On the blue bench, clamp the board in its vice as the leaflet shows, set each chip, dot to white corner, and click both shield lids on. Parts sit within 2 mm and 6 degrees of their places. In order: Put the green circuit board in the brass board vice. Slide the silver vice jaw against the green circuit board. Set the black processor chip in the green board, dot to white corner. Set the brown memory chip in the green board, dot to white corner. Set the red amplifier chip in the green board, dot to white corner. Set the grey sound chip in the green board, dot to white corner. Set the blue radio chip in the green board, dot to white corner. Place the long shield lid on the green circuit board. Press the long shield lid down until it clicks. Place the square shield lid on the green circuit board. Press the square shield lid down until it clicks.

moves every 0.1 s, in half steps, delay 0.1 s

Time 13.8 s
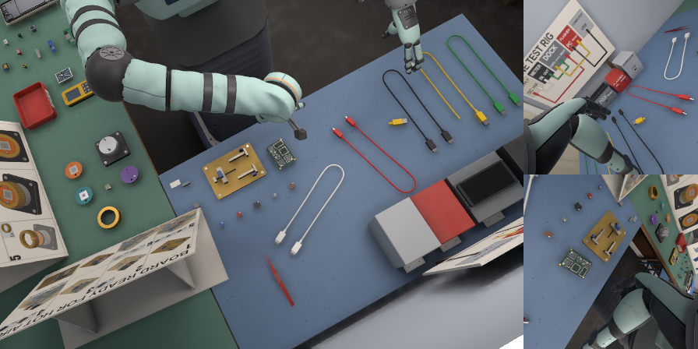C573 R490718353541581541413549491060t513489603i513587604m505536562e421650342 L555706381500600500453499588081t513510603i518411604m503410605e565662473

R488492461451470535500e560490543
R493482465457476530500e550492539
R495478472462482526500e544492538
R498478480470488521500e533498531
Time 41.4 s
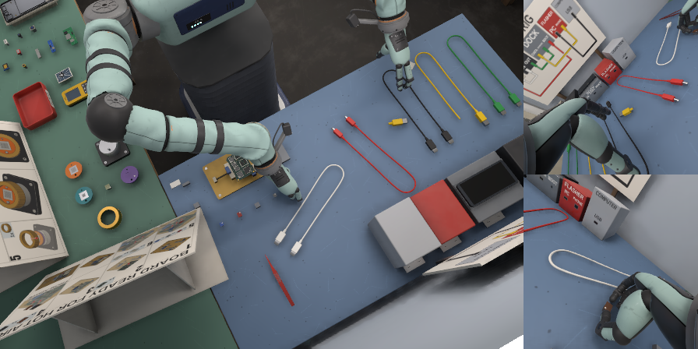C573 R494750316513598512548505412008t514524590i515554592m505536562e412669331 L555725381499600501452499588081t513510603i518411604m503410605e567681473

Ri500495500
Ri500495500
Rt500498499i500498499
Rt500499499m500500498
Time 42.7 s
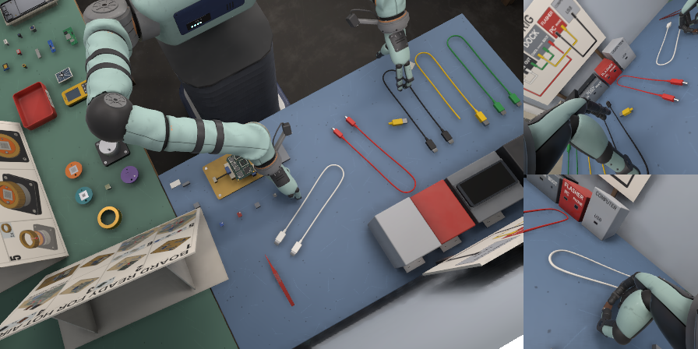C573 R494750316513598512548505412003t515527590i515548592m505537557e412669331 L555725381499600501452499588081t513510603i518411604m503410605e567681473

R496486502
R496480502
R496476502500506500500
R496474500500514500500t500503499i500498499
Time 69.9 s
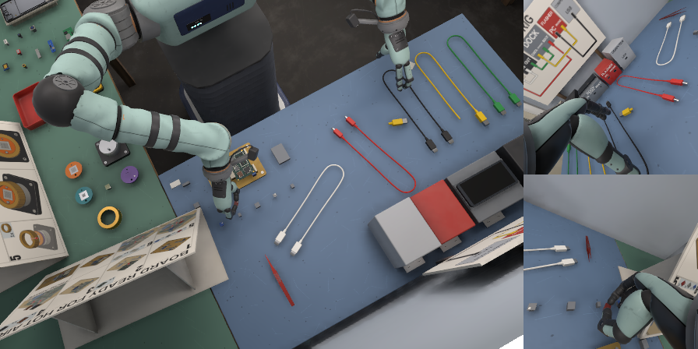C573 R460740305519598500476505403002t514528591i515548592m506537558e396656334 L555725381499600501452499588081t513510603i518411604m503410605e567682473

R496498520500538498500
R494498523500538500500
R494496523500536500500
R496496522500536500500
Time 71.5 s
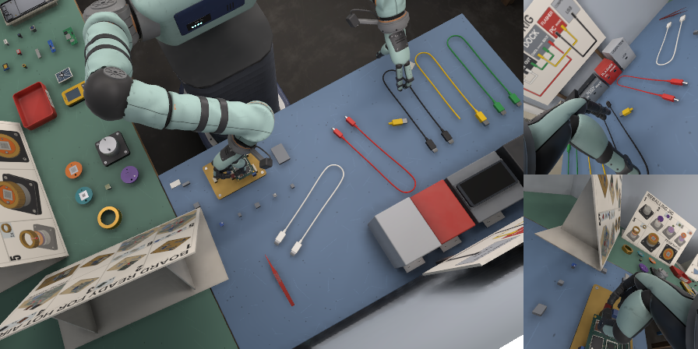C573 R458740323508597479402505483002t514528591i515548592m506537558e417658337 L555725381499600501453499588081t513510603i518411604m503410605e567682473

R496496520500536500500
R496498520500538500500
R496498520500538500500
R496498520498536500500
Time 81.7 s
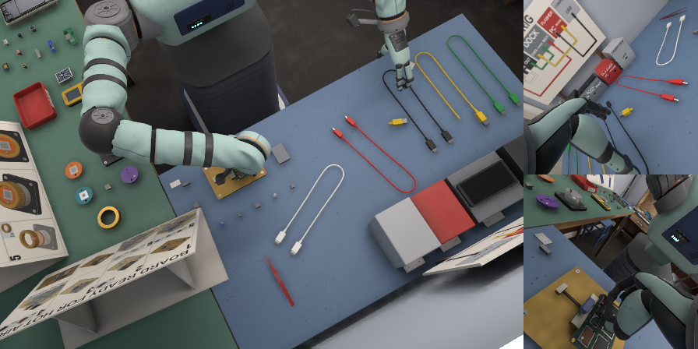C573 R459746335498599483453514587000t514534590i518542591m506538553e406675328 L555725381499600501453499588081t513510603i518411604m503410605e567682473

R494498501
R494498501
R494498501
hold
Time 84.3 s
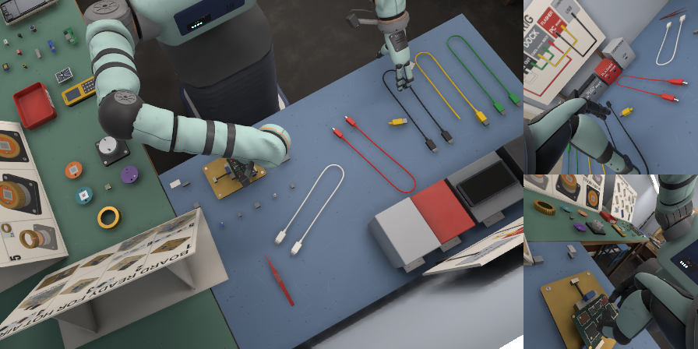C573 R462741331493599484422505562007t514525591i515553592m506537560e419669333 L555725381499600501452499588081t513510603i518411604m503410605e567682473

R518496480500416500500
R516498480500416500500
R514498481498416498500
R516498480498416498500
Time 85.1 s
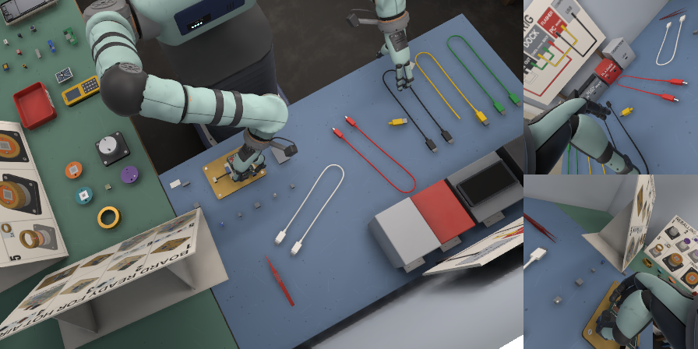C573 R471741322513599489418505443009t514524591i515555592m505537563e422658340 L555725381499600501453499588081t513510603i518411604m503410605e567682473

R518498478500418498500
R518496478500416498500
R518494478500416498500
R518496478500418498500
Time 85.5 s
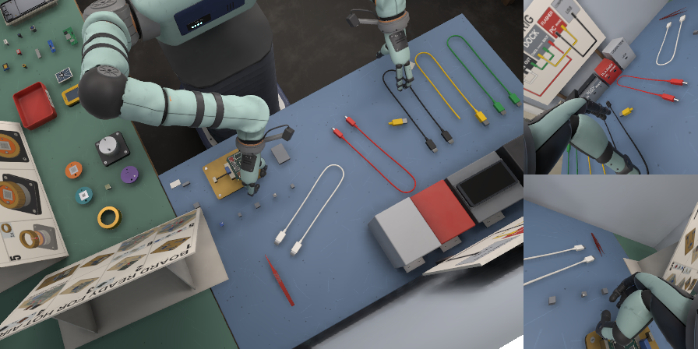C573 R476740318517599499469505405009t514524591i515555592m505537563e413656337 L555725381499600501453499588081t513510603i518411604m503410605e567682473

R518498478500420498500
R514496481502430498500e456520482
R511498485502442498500e471518487
R509502489500458496500
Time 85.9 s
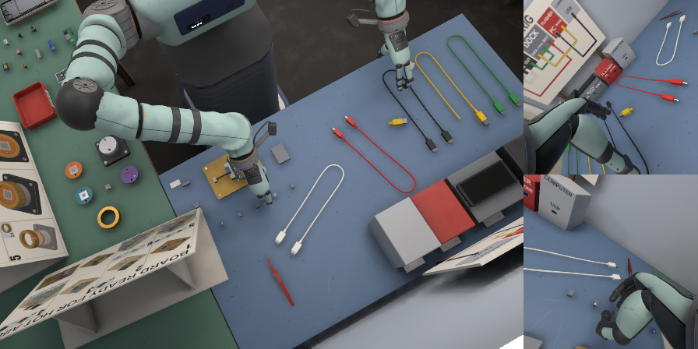C573 R480740313514599509528505404009t514524591i515555592m505537563e402659333 L555725381499600501453499588081t513510603i518411604m503410605e567682473

R505508493500476496500
R502512496502490498500
R498514498
R498508500
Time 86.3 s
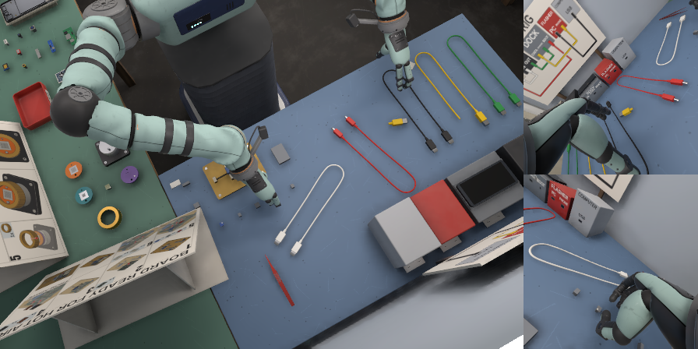C573 R482742311512598512548505413009t514524591i515555592m505537563e399662331 L555725381499600501452499588081t513510603i518411604m503410605e567682473

hold
hold
R500506500
R506516497
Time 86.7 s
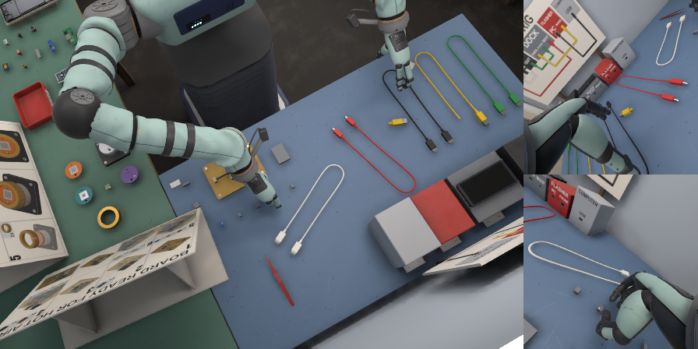C573 R482744311513598513548505412009t514524591i515555592m505537563e400663331 L555725381499600501453499588081t513510603i518411604m503410605e567681473

R506520497
R504518498
R500512500
R498506502
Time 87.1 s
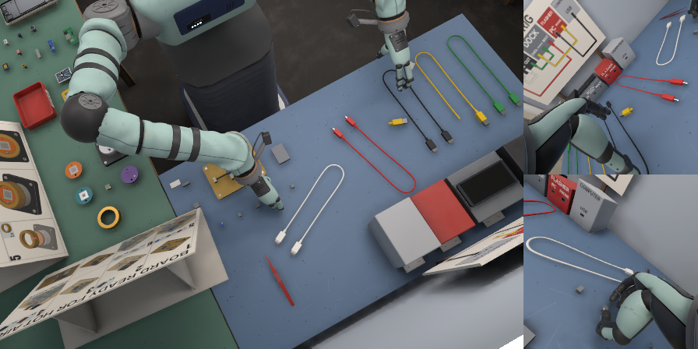C573 R483748310513598513548505412009t514524591i515555592m505537563e402666330 L555725381499600501452499588081t513510603i518411604m503410605e567682473

R498502502
hold
hold
Rt500503500i500497500
Rt500505500i500495500
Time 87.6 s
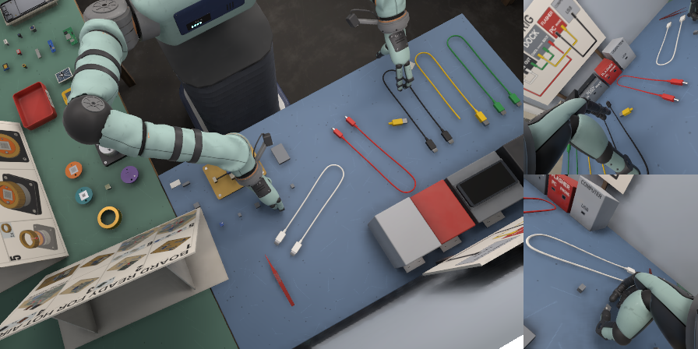C573 R484750310513598513548505412009t514524591i515555592m505537563e403667330 L555725381499600501452499588081t513510603i518411604m503410605e567681473

hold
Ri501495500
Ri501495500
Ri501495500
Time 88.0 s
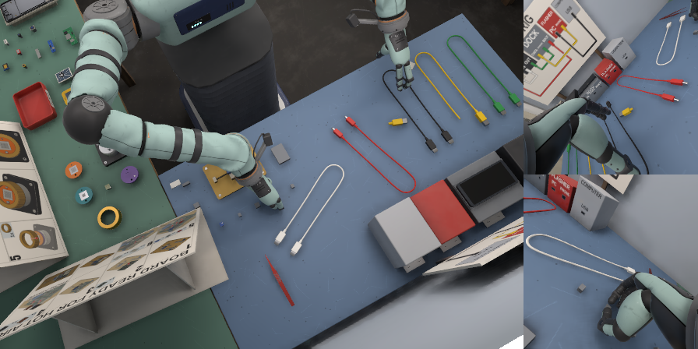C573 R484750310513598513548505412001t514529591i515550592m505537563e403667330 L555725381499600501453499588081t513510603i518411604m503410605e567681473

Rt500502500i500495500
Rt500501500
Rt500501498i500498498m500500499
Rm500500497
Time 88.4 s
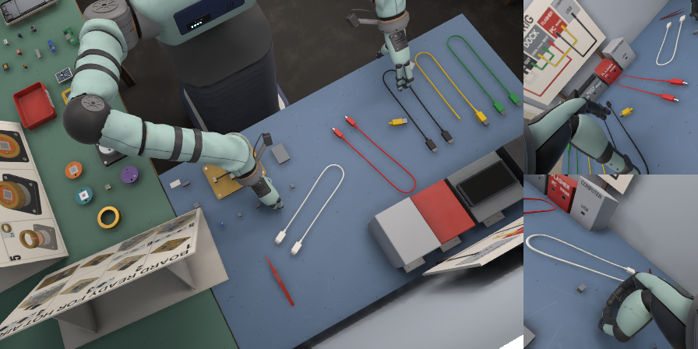C573 R484749310513598513548505412000t514529591i515546593m505537563e403667330 L555725381499600501453499588081t513510603i518411604m503410605e567681473

Rt501504498i501497498
Rt501504499m500500497
Rm500500497
hold
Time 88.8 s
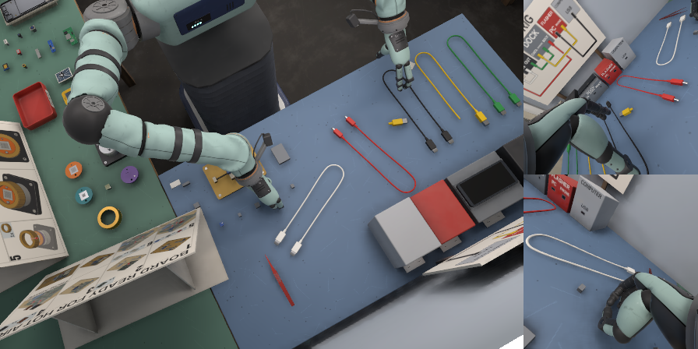C573 R484750310513598513548505412000t514529590i516546592m505537559e403667330 L555725381499600501453499588081t513510603i518411604m503410605e567682473

hold
R498496500
R498492500
R496486502
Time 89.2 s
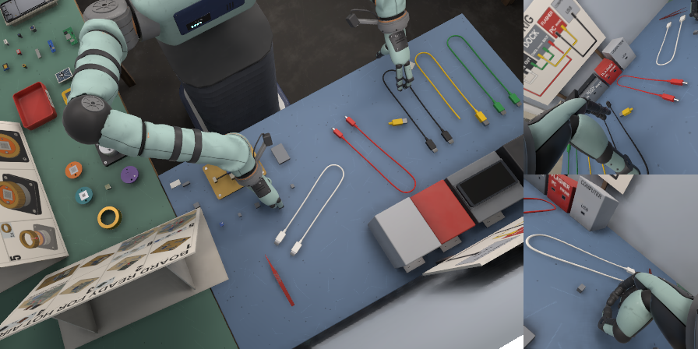C573 R484749310513598513548505412000t515530591i516546592m505537557e402667330 L555725381499600501452499588081t513510603i518411604m503410605e567682473

R496480502
R496476502
R492476505500502500500
R483476512
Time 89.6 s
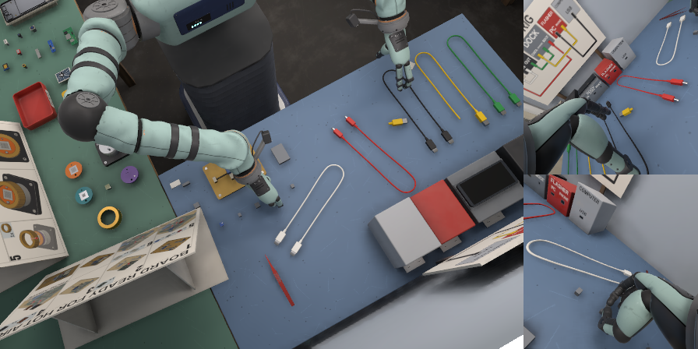C573 R483745311513598513548505412000t515530591i516546592m505537557e401665330 L555725381499600501453499588081t513510603i518411604m503410605e567681473

R474476519498502502500
R460480528498504502500
R449482539498504502500
R440488550500502504500
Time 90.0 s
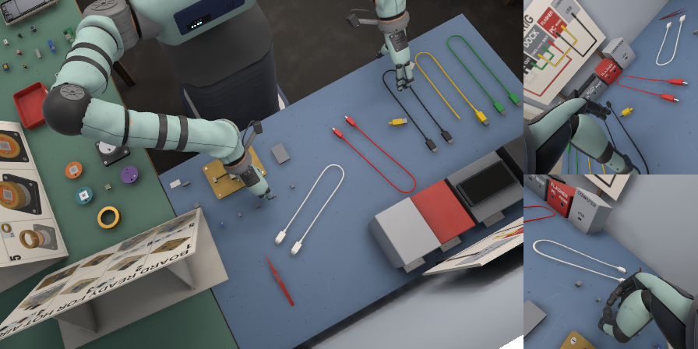C573 R477741315512599511546504411000t515530591i516546592m505537557e396661332 L555725381499600501453499588081t513510603i518411604m503410605e567681473

R435494554500502504500
R436500550498502504500
R442504544498502504500e475488510
R457508534500504504500e484494505
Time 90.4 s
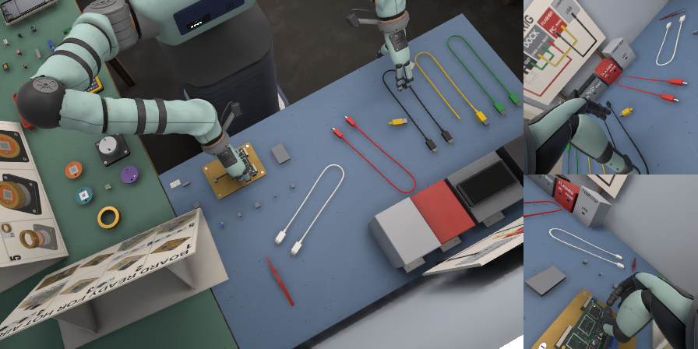C573 R463741326510599509544504410000t515530591i516546592m505537557e386657334 L555725381499600501453499588081t513510603i518411604m503410605e567682473

R470512523e492504499
R481514514500502502500
R490514505500502502500
R496512502
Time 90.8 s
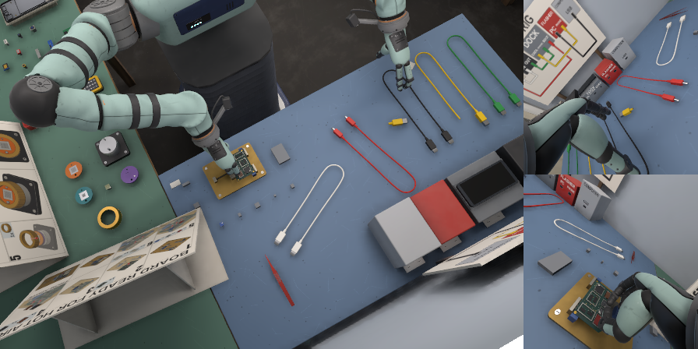C573 R458744330509599509542504409000t515530591i516546592m505537557e384657334 L555725381499600501452499588081t513510603i518411604m503410605e567682473

R498506502
R498502502
hold
hold
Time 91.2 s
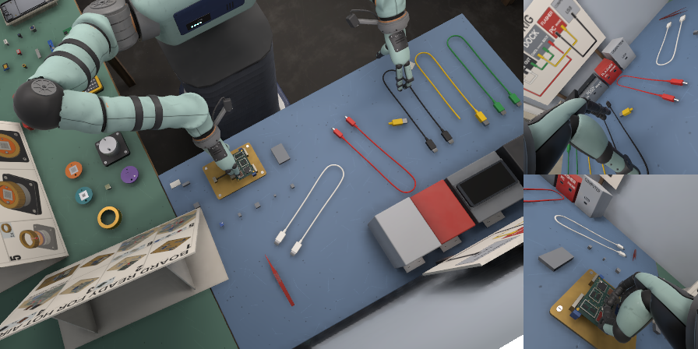C573 R457745330509599509542505409000t515530591i516546592m505537557e385658334 L555725381499600501453499588081t513510603i518411604m503410605e567682473

R498496500
R498498498
R498500498
R498502500
hold
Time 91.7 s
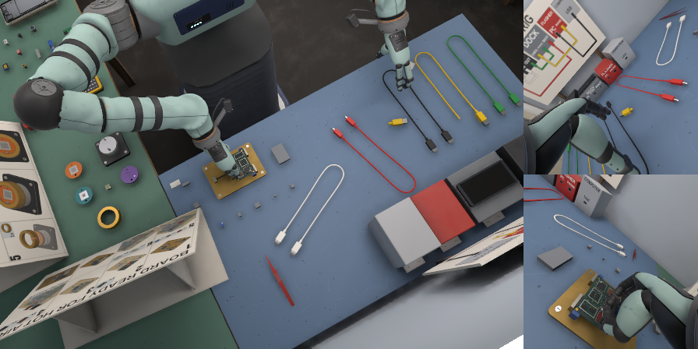C573 R457746330509599509542505409000t515530591i516546592m505537557e385658334 L555725381499600501453499588081t513510603i518411604m503410605e567682473

hold
R498498502
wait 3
R498498502
R500498502t501505498i500497499m500500499
Rt501506497i500496498m500500498
Rt501504498i500497499
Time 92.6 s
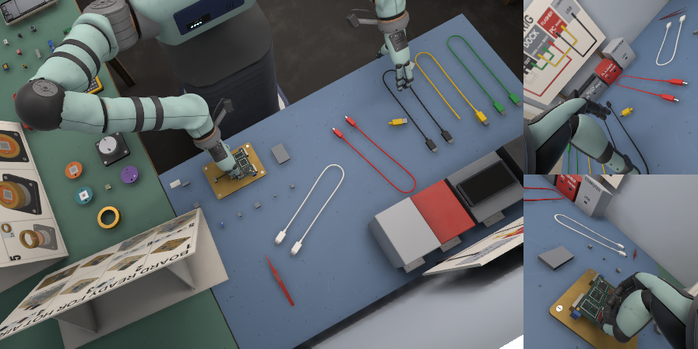C573 R458746330509599509542505409000t515530591i516546592m505537557e385658333 L555725381499600501452499588081t513510603i518411604m503410605e567682473

R498498502t500501499i500499499m500500501
Rt500499500i501500500
Rt500498500i500501500
Rt500497500i500503500
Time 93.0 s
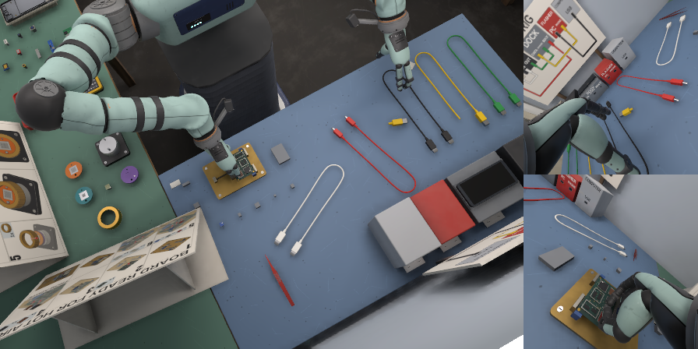C573 R458746330509599509542505409000t514529591i516546592m505537557e385658333 L555725381499600501453499588081t513510603i518411604m503410605e567682473

Rt500497500i500504500
hold
Rt500499500
hold
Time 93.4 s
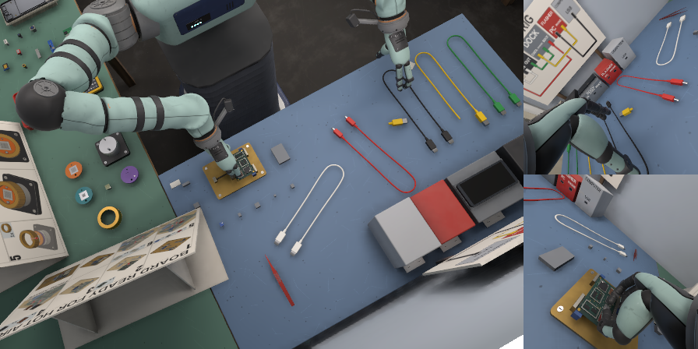C573 R458746330508599509542505409004t514527591i516549592m505537557e385658333 L555725381499600501452499588081t513510603i518411604m503410605e567682473

hold
Rt500501500
R498496500
R498492500
R498484500i499502500m500500501
R498478502500502498500m500500503
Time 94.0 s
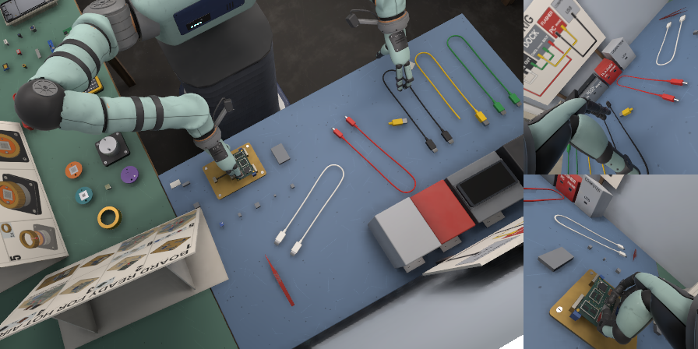C573 R458745330508599510542505409004t514527591i516550592m505537558e385658334 L555725381499600501453499588081t513510603i518411604m503410605e567682473

R494478505502502496500m500500504
R488480505502500496500
R486488505501500494500
R486494505503500494500m500500501
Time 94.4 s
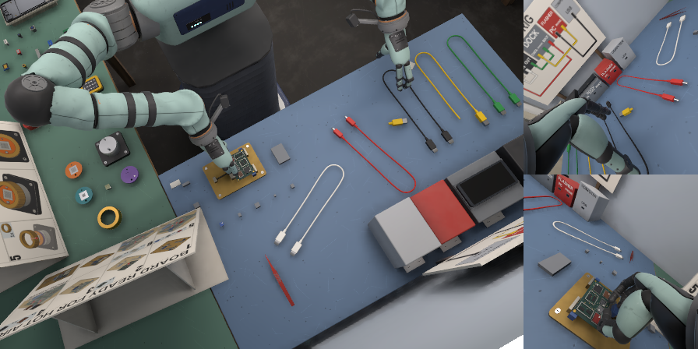C573 R457741331511599510541505409004t514527591i515552592m505537561e381656335 L555725381499600501453499588081t513510603i518411604m503410605e567682473

R490498505
R494498503m500500501
hold
hold
R498494502
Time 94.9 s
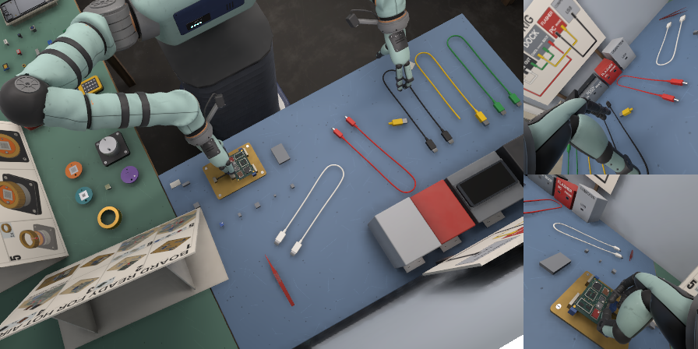C573 R455741332513598512541505409004t514527591i515552592m505536562e378657335 L555725381499600501452499588081t513510603i518411604m503410605e567682473

R498492500t500499500i499501500
R497494494498506500500
R497496488498516500500
R496496476496534500500
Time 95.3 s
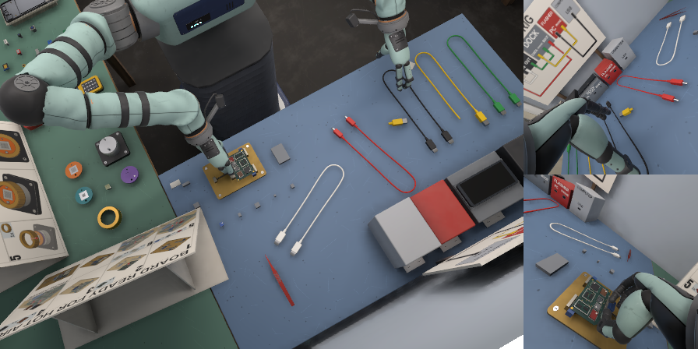C573 R455741331514599510538505408005t514527591i515553592m505536562e378657335 L555725381499600501453499588081t513510603i518411604m503410605e567682473

R494496462494552501500
R493498450494566503500
R492498440492576503500e570494497
R494496436492580505500
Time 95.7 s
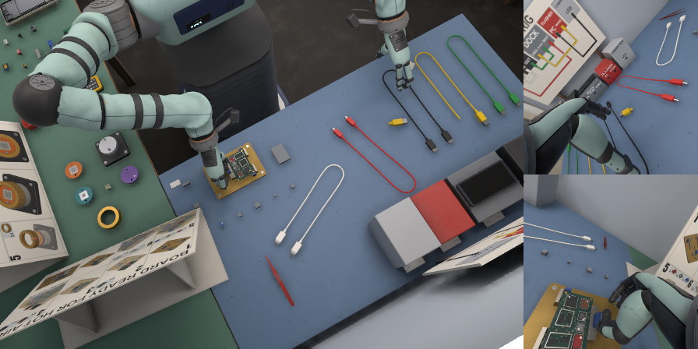C573 R454741321515599501496502400006t514526591i515553592m505537562e385656335 L555725381499600501452499588081t513510603i518411604m503410605e567682473

R494494436493582507500
R494496436495582509500
R496498438495580509500
R499498442495572507500
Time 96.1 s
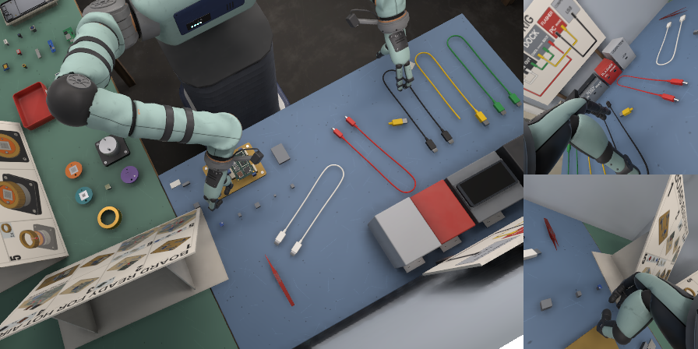C573 R453740306507599490439496421006t514526591i515553592m505537562e401657334 L555725381499600501452499588081t513510603i518411604m503410605e567682473

R497500452497560506500
R497506468498540504500
R496510482498522502500
R495514492498510500500
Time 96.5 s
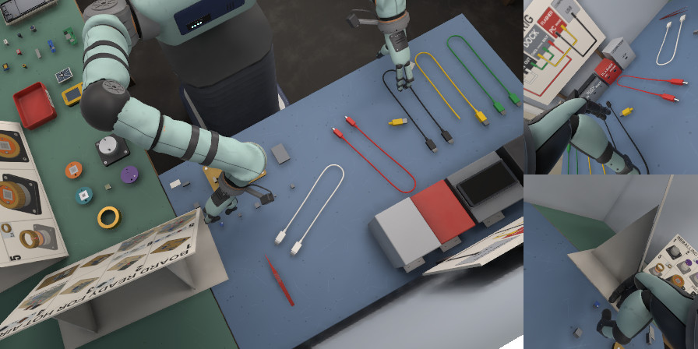C573 R453742297498599488414492450006t514526591i515553592m505537562e413662334 L555725381499600501452499588081t513510603i518411604m503410605e567681473

R496514498
R498508500
hold
hold
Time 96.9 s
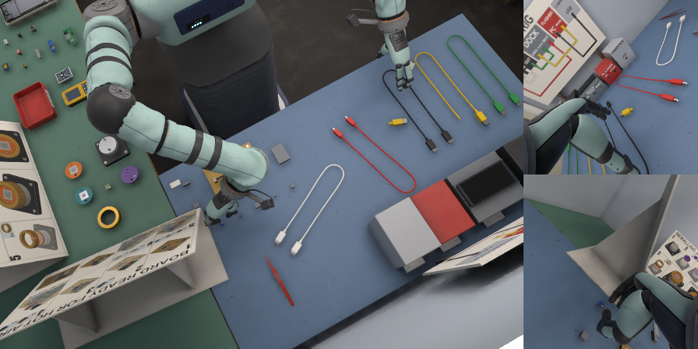C573 R453745296498599487412492452006t514526591i515553592m505537562e414665333 L555725381499600501452499588081t513510603i518411604m503410605e567681473

hold
R496498500
R494502497
R491506495500498500500
R493506495
